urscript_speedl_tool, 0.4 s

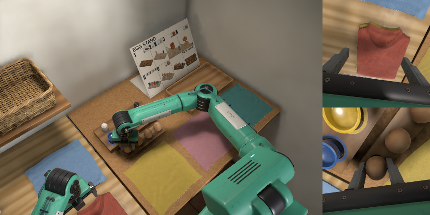R -150 1024 570, 0 100 0, 100 0 -2, 42. L -280 901 268, 0 100 -1, 72 0 69, 110. Base. Camera 1070, 1 79 62, 100 -1 0

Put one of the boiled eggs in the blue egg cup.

speedl(in_tool([0.011, -0.015, -0.153, 0.00, 0.00, 0.00]), a=5) # right
rq_move(166) # right
speedl(in_tool([0.000, 0.000, 0.000, 0.00, 0.00, 0.00]), a=5) # left
rq_move(0) # left
set_base([0.000, 0.000, 0.000])
